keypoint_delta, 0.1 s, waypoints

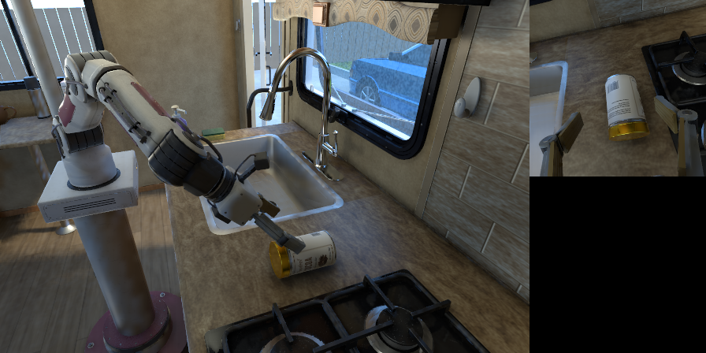R 35 425 527, 65 72 24, 35 0 -94, 116. Camera 713, -1 49 87, 100 2 0

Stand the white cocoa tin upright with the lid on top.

R501506492502499499501498498
